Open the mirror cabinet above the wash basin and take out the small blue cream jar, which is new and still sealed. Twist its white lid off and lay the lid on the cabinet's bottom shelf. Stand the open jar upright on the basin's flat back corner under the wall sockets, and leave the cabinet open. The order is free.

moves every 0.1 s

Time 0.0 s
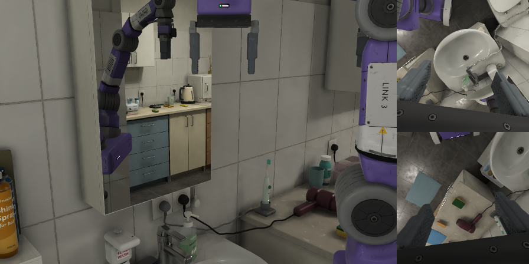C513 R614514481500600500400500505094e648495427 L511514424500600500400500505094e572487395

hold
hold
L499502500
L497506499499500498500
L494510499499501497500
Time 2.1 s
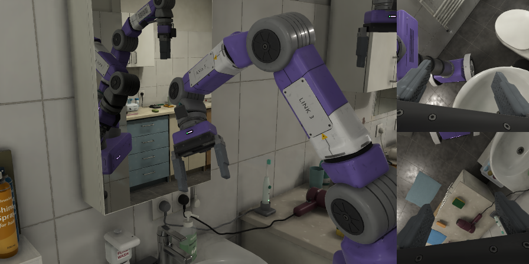C513 R614514480500600500400500505094e648494427 L503577439515576437414541529094e537499420

L505537530488517507500e508516551
L503533535491518510500e517516550
L503530540494520512500e526516550
L503526545497521514500e535517548
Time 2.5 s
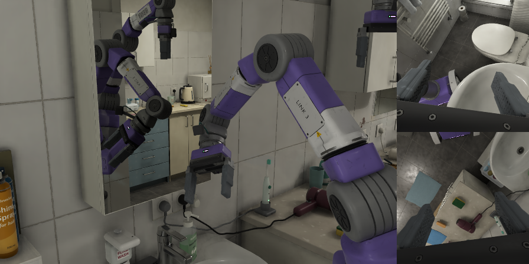C513 R614514481500600500400500505094e648495427 L505591455485568428418533548094e543507442

L505522549498521515500e543518545
L508517550499522516500e550519540
L512512547499522515500e555519534
L515508542498521514500e557521527
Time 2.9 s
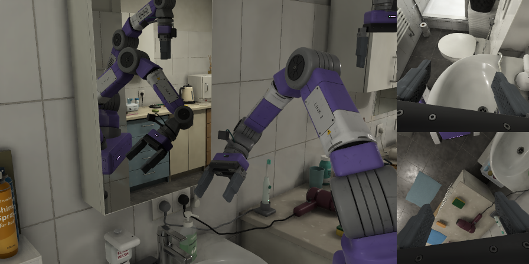C513 R614514481500600500400500505094e648495427 L509598475448558437432517571094e564515460

L518505537497519513500e558523521
L519503532496517512500e558524515
L520500528496516512500e556525510
L520498525496515512500e554526505
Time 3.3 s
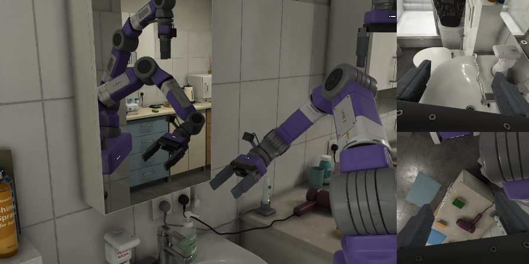C513 R614514481500600500400500505094e648495427 L517598489424543451450510586094e589525467

L521495523496514511500e552527500
L521492522497513511500e549526495
L521490521498513512500e545526492
L521489521499513512500e542526489
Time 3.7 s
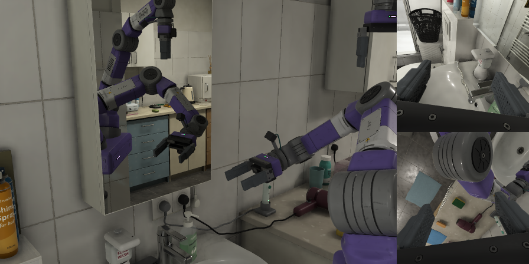C513 R614514481500600500400500505094e648495427 L526595498410527466466507594094e610537466

L522488520499512511500e538525487
L522487518499511510500e534524486
L521487517500511509500e531523485
L521487516501510509500e526519485
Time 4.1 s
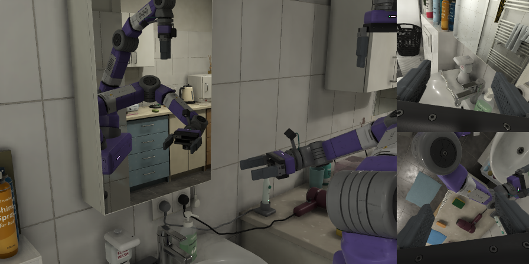C513 R614514481500600500400500505094e648495427 L535589506403513482482503598094e625547460

L520487514501509508500e522518486
L518488512501508507500e519517487
L516491509500507506500e515515489
L513492508500505505500e511512491
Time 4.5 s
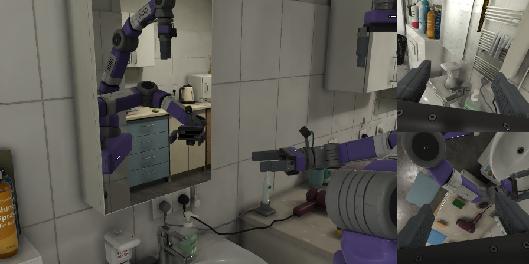C513 R614514481500600500400500505094e648494427 L543585511400504493493501600094e633554454

L510494506501504504500e508511494
L507495504501503503500
L504498502
hold
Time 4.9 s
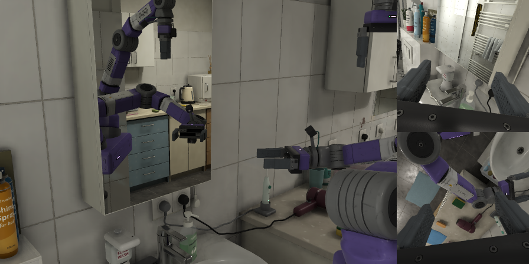C513 R614514481500600500400500505094e648494427 L546583513400500496496500600094e636557452

L500500500
hold
hold
R502503506502503503500 L491500509500500500460
R505507514505507506500 L480499520500500500460
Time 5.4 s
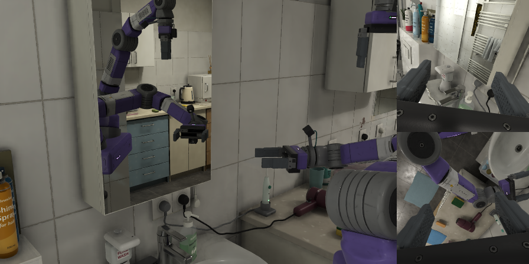C513 R614515482497600502400497508094e649494426 L543583515400500496496500600094e634557453

R507511521508510508500 L471499529500500500460
R508513525510512510500 L467500534
R509513526510513511500 L464500536500501500460
R510512526510512511500 L463499537500501500460
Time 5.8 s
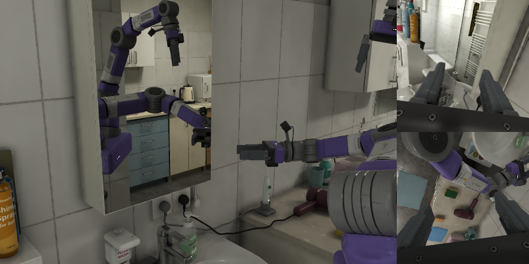C513 R618520493484597517405480524094e658491422 L529582530400500496496500600047e621559466

R510512526510512510500 L463499537500501500460
R510513526510513511500 L464500535500501500460
R510513526511513511500 L468500528
R511512526511513511500 L474499518
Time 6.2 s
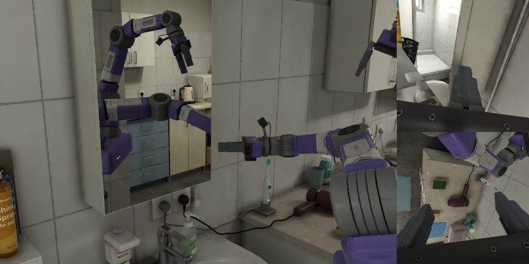C513 R622526504475590536415461537094e667490417 L514582543400500496496500600000e600563476

R511511526510513511500 L481499505e487505504
R511511526510513511500 L485500494
R511511526510513511500 L488500491
R511510524510512510500 L490500491
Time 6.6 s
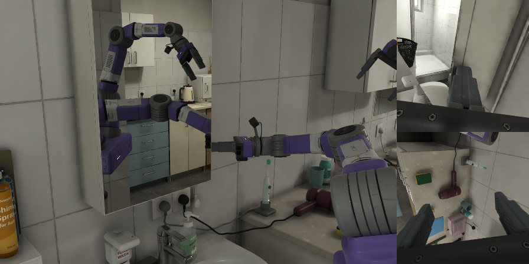C513 R627531515469579554431443545094e672490415 L508582541400500497497500600000e598564477

R507507515506507506500 L494500494
hold
hold
hold
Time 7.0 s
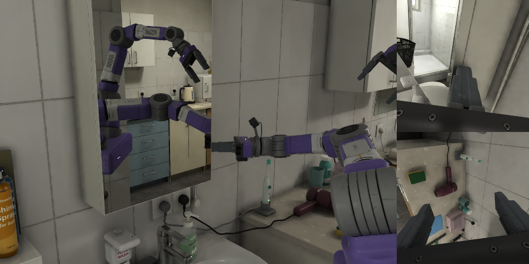C513 R628532518469576557435439546094e673490414 L509582541400500498498500600000e599563477

hold
hold
R498499498
R497499498
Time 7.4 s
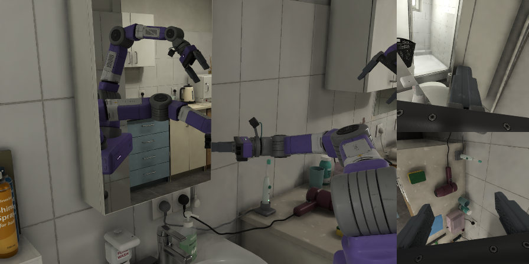C513 R628532518469576557435439546094e673490414 L509582541400500498498500600000e599564477

hold
hold
hold
R504504510505506504500 L500500488
R509509520509511509500 L507500480500498500500
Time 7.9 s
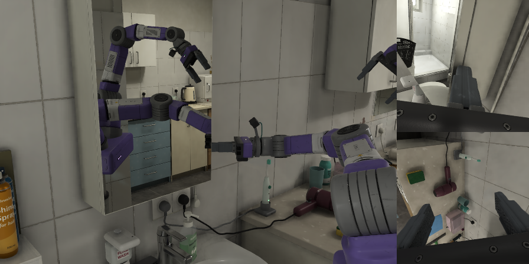C513 R629533520469574560438436546094e673490414 L509582540400500498498500600000e601563476

R512511524510513511500 L513500471500495500500
R512510524510513511500 L516500466500493500500
R511511524511513511500 L518501465500490500500
R510511524511512511500 L517501468500488500500
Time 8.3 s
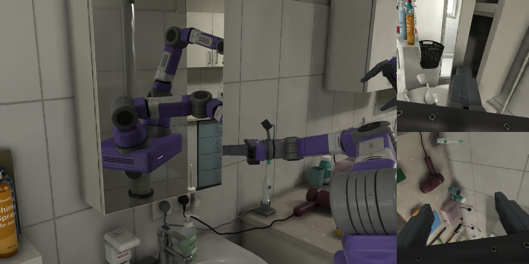C513 R634538531472558576459421545094e673490416 L518582529400500491491500600000e611560472

R510511523510511512500 L514500484500487500500
R512511523510511513500 L508500501500488500500
R511511523510510513500 L494501507500488500500
R510510522510509513500 L482501501500488500500
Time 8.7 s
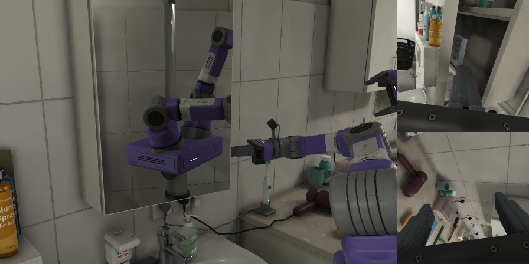C513 R638542539475543587479410539094e671492421 L522582526403500476476500597000e604562475

R509510520510508514500 L483500485501490499500
R509509518511507515500 L494500469501493497500e513491495
R510509515511505516500 L510499458501496496500
R509508514511504516500 L520498452502499495500
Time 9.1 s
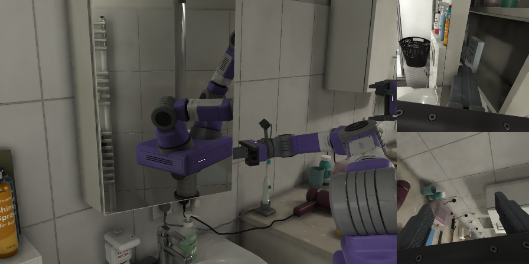C513 R643547549478522595506403523094e672496430 L518582515407504463463500593000e607559474

R507508513510503516500 L522498449503500494500
R505507511510501517500 L519497448503500493500
R505507509510500517500 L516496447503499493500e533470467
R505507508511499516500 L514495447503499493500e528471466
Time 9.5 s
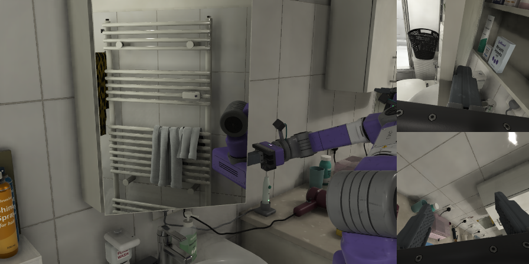C513 R646550554478502597531405509094e674502440 L526581493408514464463500593000e624546460

R504505507511498516500 L510495446503499493500e522470466
R503505506510497516500 L506495446502500493500e518470465
R502504504510497516500 L501494446502500493500e513472467
R502505504511496516500 L495493447502499494500e509475470
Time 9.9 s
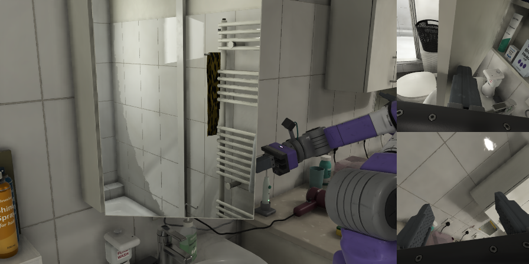C513 R647552556476481595552415496094e676510450 L528579470410525465463500593000e632533445

R502505504511496516500 L483492452502499496500
R503505504510496516500e500524521 L471492458
R503504504510496516500 L462492465500500499500
R503506503510496516500 L457491469
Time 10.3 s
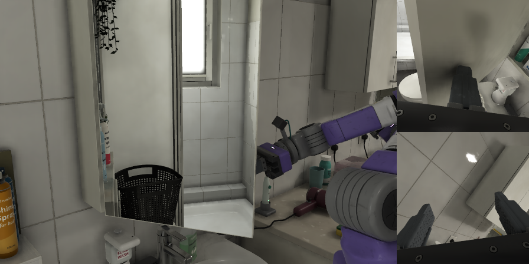C513 R648554558478461589572431488094e677520459 L517575451411529465463500593000e630527442

R504506503511496516500 L455491472
R504505503511496516500 L455491475
R504505503510496516500 L456491478
R504506503510496515500 L458491481
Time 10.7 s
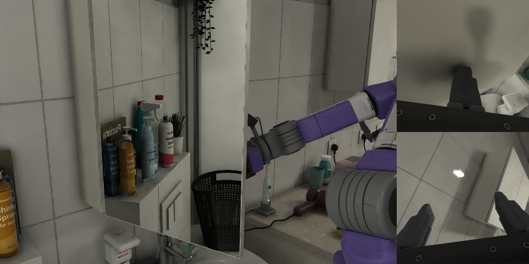C513 R650556559484443580587453484094e678533467 L498571440411530464463500593000e620527453

R504506503510497515500 L458491484
R504506503510496516500 L459491486
R505506502510496516500 L466492488
R505506502510497515500 L474494491
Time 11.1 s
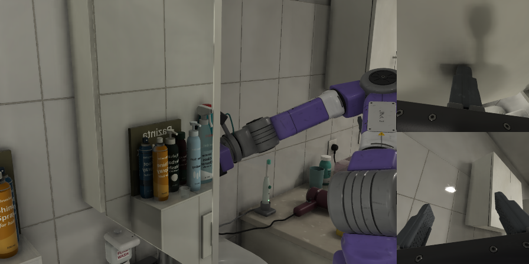C513 R652559561495429570596477484094e677547472 L482568433411530464463500593000e605528464

R504504501506498509500 L486496496
R501501500502499503500
hold
R500500500
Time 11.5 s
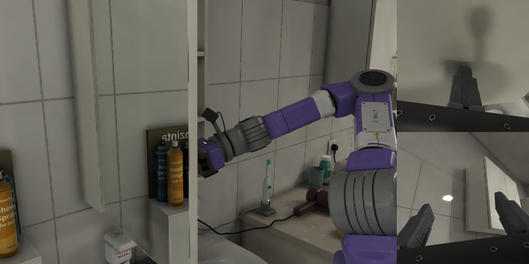C513 R653560561500425566598486485094e676552473 L478567432411529464463500593000e601529466

hold
R500501501500500500500
R501502501503499505500 L499496506500503500500
R503504502507497511500 L499491513500508501500
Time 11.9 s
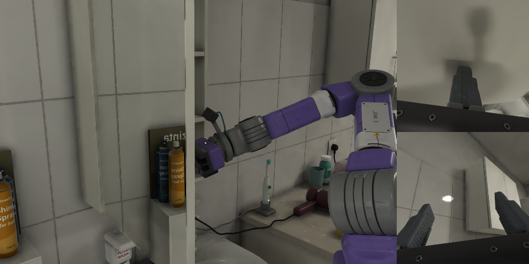C513 R653560561501424565598489485094e675554474 L478567433411529466464500593000e602529465

R504506503508497512500 L498486521500513501500
R504505502506498509500 L498482526501516501500
R503502500503499505500 L498480528501518501500
L498480528500518501500
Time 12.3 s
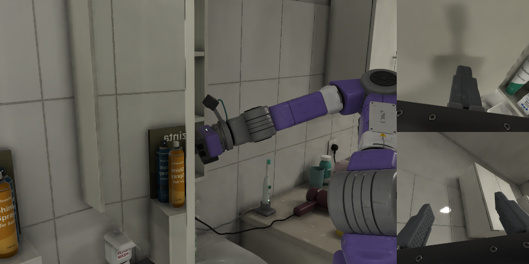C513 R655562562510419558599504488094e673562475 L477560444405528487486499599000e606529463

R500500500 L498480529500518502500e503496496
L499480530500518502500e501495496
L499480529500518502500e498493496
L499481529500519501500e495490496
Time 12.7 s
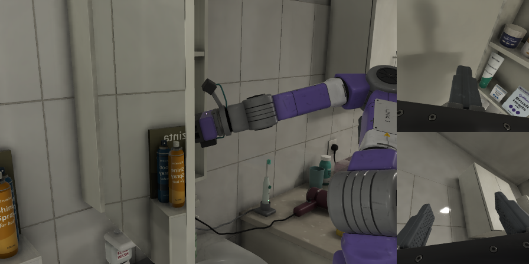C513 R655562562510419558599504488094e673562475 L477551456404526513513499599000e606526461

L500480529501519501500
L500480529501518501500
L500480529500518501500
L500480529500519502500
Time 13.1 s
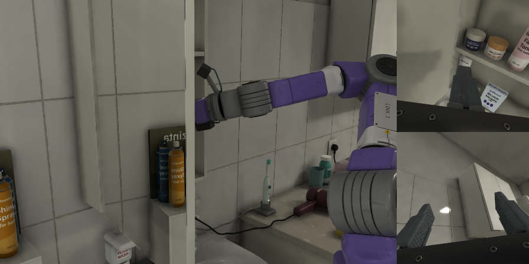C513 R655562562510419558599504488094e673562475 L477544467410525535536499593000e603520458

L501481527501518502500
L501482526501517501500
L501485522500514501500
L501489515500510501500
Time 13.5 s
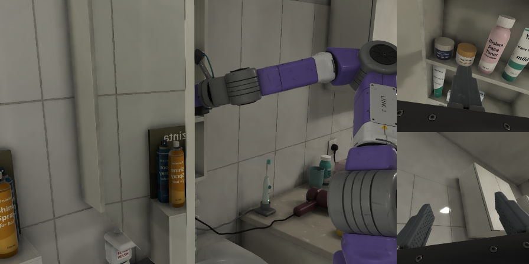C513 R655562562510419558599504488094e673562475 L477535480422523559560500580000e597513455

L501494508500506500500
hold
hold
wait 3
R501500501
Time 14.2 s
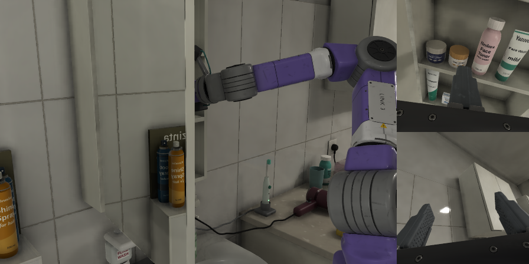C513 R655562562510419558599504488094e673562475 L478533482426523563565500576000e595511454

hold
R501501501
hold
hold
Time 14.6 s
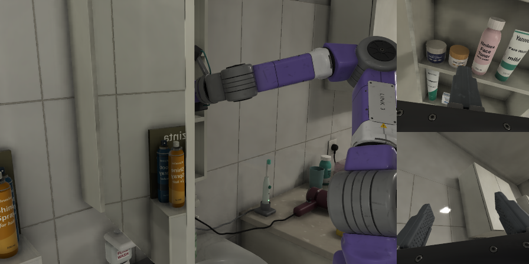C513 R655562562510419558599504488094e673563475 L478533482426523563565500576000e595511454

L486501502500498500500
L471502504500496500500
L457503505499494499500
L450504506499493499500
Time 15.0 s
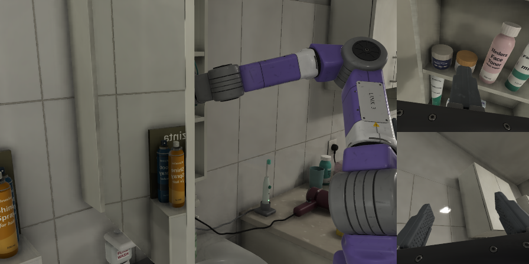C513 R655562562510419558599504488094e673563475 L467534484423524559561500580000e586511456

L448504507499493499500
L450504508499494499500
L456504511500496499500
L462504515
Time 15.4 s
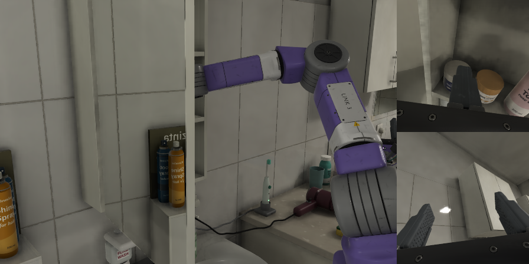C513 R655562562510419558599504488094e673562475 L445536487418526552554500584000e568513459

L466503517500499500500
L469504518
L474505516
L480507513
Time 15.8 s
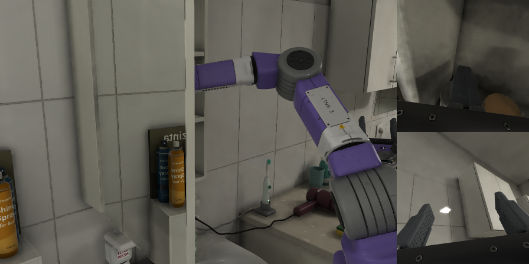C513 R655562562510419558599504488094e673563475 L432538495418526551553500585000e555517460

L489509508
L496511503
L500507501
hold
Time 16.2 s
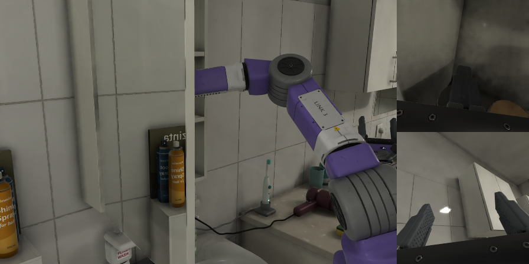C513 R655562562510419558599504488094e673563475 L429541497418525551553500585000e551521461

L500503500
hold
L501503499
L504503496
L508503494
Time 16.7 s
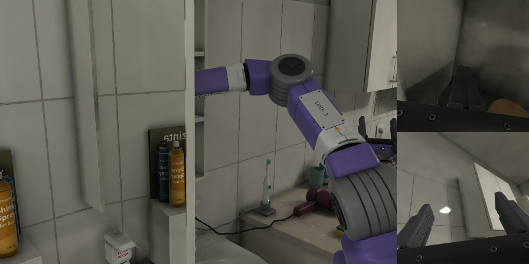C513 R655562562510419558599504488094e673563475 L429541496418525551553500585000e552520461

L510503492
L511503492
L510503492
L509502493
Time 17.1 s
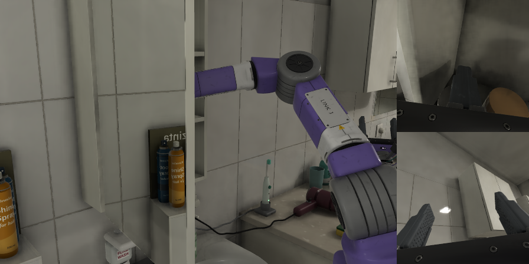C513 R655562562510419558599504488094e673563475 L434541493418525551553500585000e556519461

L506497495
L505491496499500499540
L510491493500501500540e510493497
L517496489500502500540e515495499
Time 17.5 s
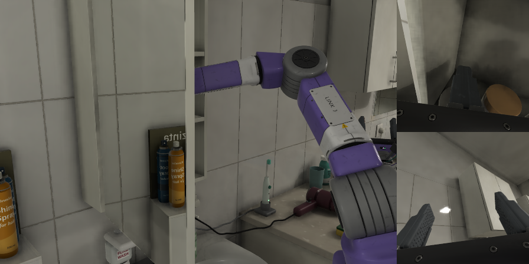C513 R655562562510419558599504488094e673563475 L436539491418526551553500585000e560516460

L521499487500502500540
L521499487500501500540
L518499488500501500540
L514500491500501500531
